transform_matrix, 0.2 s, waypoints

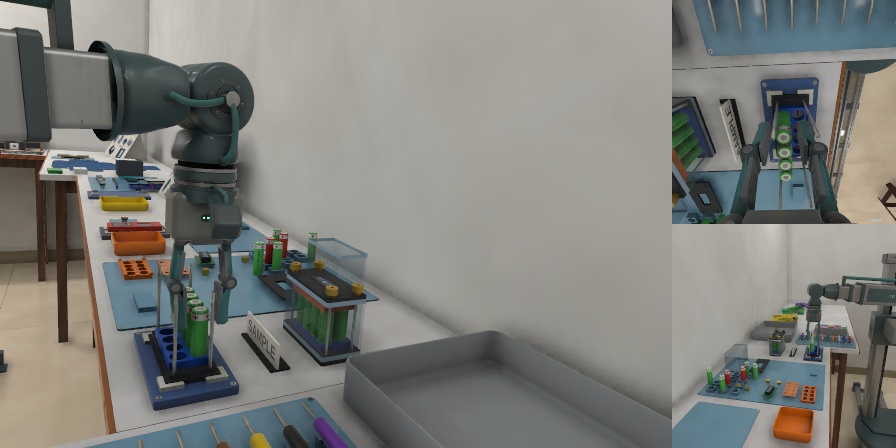R 180 -506 881, 0 0 -100, 1 100 0, 32. Base. Camera -307 -379 1086, 84 -50 -19, -50 -86 9
matrix: -1.000 0.008 0.000 0.180 0.008 1.000 0.002 -0.506 0.000 0.002 -1.000 0.881; gripper: 0.032
base: 0.000 0.000 0.000

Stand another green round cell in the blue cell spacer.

matrix: -1.000 0.008 -0.001 0.181 0.008 1.000 0.002 -0.507 0.001 0.002 -1.000 0.885
